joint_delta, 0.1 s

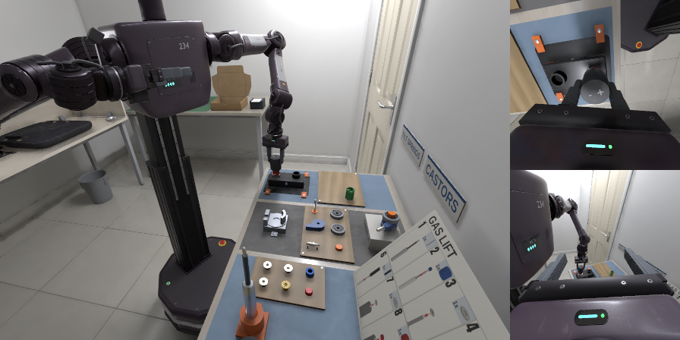R joints -34 66 45 140 -36 53 -120, 310 -119 569, -2 100 -7, 97 4 23, 110. L joints -1 91 -51 124 -43 -25 -141, 227 357 120, 0 0 -100, -96 -29 0, 49. Torso joints 853. Base. Camera 894 -436 658, -62 61 -49, 72 69 -6

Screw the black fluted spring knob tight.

R500499500500499500500500 L500501500501500500516523 B500500500
